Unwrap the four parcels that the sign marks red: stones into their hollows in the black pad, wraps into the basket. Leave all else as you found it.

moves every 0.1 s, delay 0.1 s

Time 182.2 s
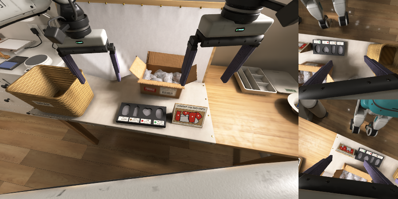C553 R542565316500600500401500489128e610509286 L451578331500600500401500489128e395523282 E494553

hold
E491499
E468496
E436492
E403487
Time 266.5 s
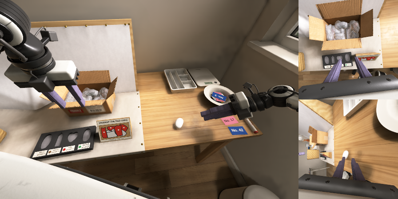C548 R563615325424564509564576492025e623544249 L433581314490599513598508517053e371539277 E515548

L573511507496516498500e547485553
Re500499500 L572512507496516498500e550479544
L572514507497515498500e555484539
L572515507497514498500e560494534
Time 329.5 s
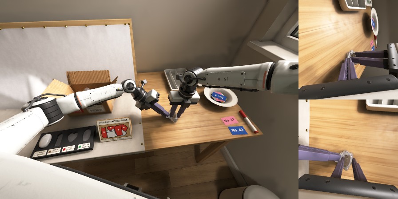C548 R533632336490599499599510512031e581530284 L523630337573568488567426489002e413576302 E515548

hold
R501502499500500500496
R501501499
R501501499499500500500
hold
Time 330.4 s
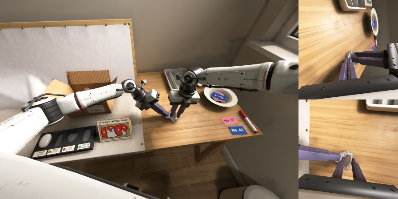C548 R533632336490599499599510512027e581530283 L523630337573568488567426489002e413575302 E515548

hold
hold
hold
R502501500499500499496
hold
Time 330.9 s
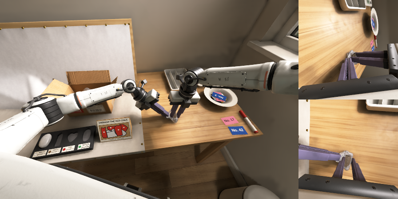C548 R533632335489599499599511512026e581530283 L523630337573568488567426489002e413575302 E515548

hold
hold
R501501500500500500506
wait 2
R502501500500501500506
hold
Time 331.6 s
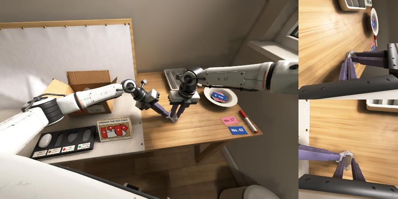C548 R533632336490599499599510513025e580530284 L523630337573568488567426489002e413575302 E515548

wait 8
R501501499
hold
R501501500499500500506
hold
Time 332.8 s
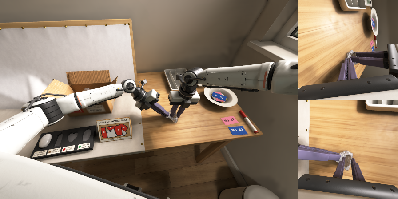C548 R533632336490599499599510512024e581530283 L523630337573568488567426489002e413575302 E515548

hold
hold
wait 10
R502499500503500500500
R503496500507500501500
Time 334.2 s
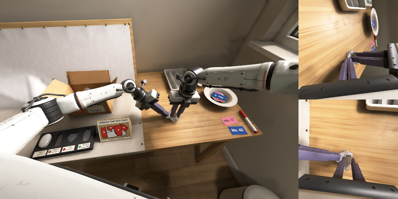C548 R533632336490599499599510512024e581530284 L523630337573568488567426489002e413575302 E515548

R503493501510500502500
R503491501511500502500
R503490501511500502500e518488490 L498502500
R503489502511500502500e520493489
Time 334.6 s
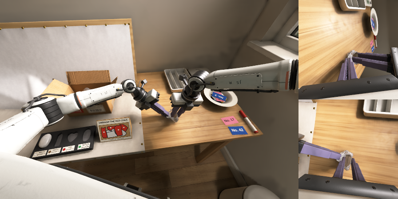C548 R533629336487598514598511514024e586524281 L523630337573567488567426489002e413576302 E515548

R504489504510500501500e518496490
R504488506508500501500e514498492
R504488508506500501500e509496494
R505488509505500501500
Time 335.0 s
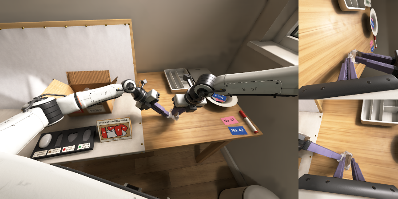C548 R534625337484595527598512516024e593523277 L524630337573567489566426489002e413576302 E515548

R505488510505500501500
R505488510504500501500
R505489510504500500500
R505491509504500500500
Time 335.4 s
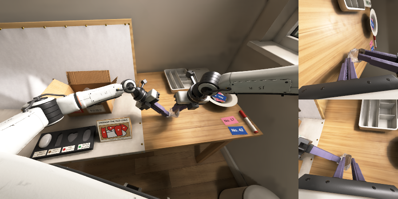C548 R535621341482593532598513517024e595521275 L524630337573567489566426489002e413576302 E515548

R504494505
R503495503
hold
hold
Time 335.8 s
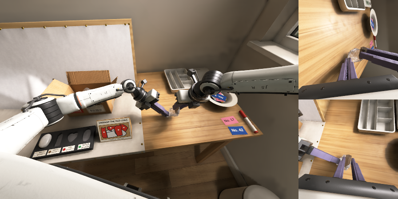C548 R535620342481592534598513517024e596520275 L523630337573567489566426489002e413576302 E515548

hold
hold
hold
hold
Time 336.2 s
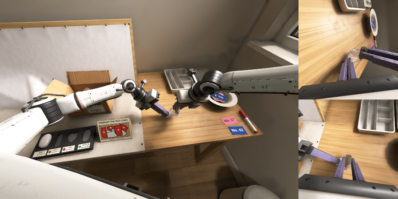C548 R535620342482592534598513517024e596520275 L523630337573567489566426489002e413576302 E515548

hold
hold
hold
hold
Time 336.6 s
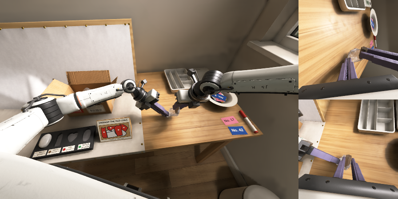C548 R535620342482592534598513517023e596520275 L523630337573567489566426489002e413576302 E515548

hold
hold
hold
hold
hold
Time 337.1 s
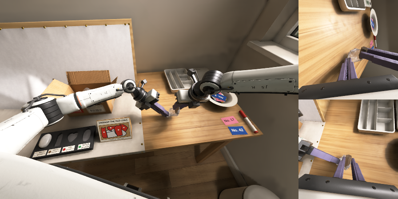C548 R535620342482592534598513517023e596520275 L523630337573567489566426489002e413576302 E515548

hold
hold
hold
hold
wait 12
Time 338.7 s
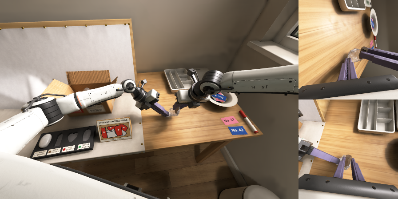C548 R535620342482592534598513517023e596520275 L523630337573567489566426489002e413576302 E515548

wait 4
R503497505 L497503496
R505496509 L496503492
R505495510 L496503490
R506494511 L496504489
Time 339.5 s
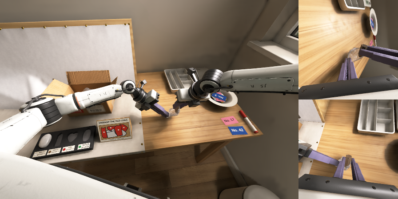C548 R536620344481592534598514517023e596521275 L523630336574567490566426489002e412576302 E515548

R506494512 L496505489
R503496509501500500506 L498501492
R501498504 L500499495
hold
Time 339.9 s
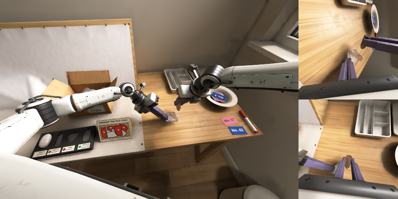C548 R537618348482592535598513517021e595522275 L522631332572568489567427489002e410576301 E515548

R500499501
hold
hold
hold
R503501497498506501500 L504487499
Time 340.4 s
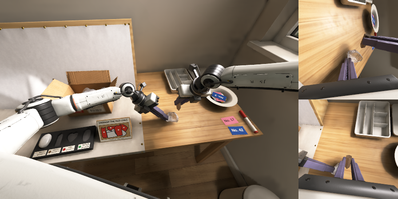C548 R537618348482592535598513517021e596522275 L522631332572568488567427489002e409576301 E515548

R506502495495513503500 L507473499
R508502493494518504500 L507463499500499501500
R509503492493521505500 L506457499499498501500
R509503491493522505500e500496499 L499452501499495503500
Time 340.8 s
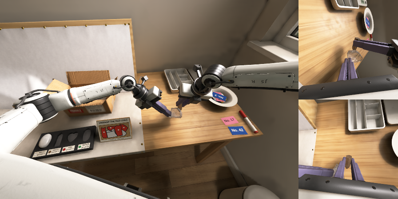C548 R540619346485593532598518495021e596521275 L525618331572569489568427490002e410572303 E515548

R510503491492522505500e500496499 L491450502499492506500
R508503491492521505500 L485451501499490508500
R507503492493521505500 L478453499499489508500
R505504492493522505500 L465457495499489508500
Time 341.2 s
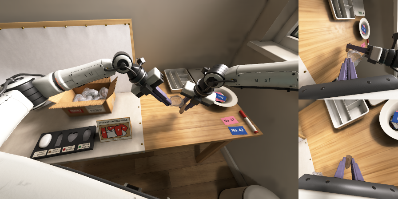C548 R544620342487596526589523461021e596520274 L520596332566575498575434500002e407560307 E515548

R503504492493522505500 L451463491499489508500
R502504493493522505500 L440472487498488509500
R501504493492521505500 L433480484498488509500
R500504494492521505500 L430485482498489509500
